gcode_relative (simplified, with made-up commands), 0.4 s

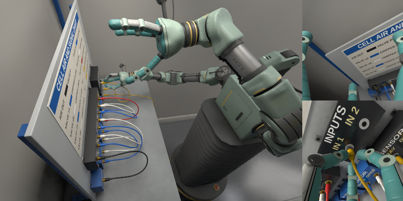R 743 -383 1062, 98 -2 -22, -22 1 -98, 18, tips 0 -17 146, 15 9 146, -15 8 147. L 655 40 1535, 98 0 -17, 0 -100 0, 142, tips 0 82 147, 71 -41 147, -71 -41 147. Base. Camera 675 392 1732, -20 -64 -74, -97 21 8

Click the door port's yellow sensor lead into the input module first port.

T1 G91 G1 X0.4 Y-0.2 Z-0.8 A0.0 B-2.7 C0.7 S18.4
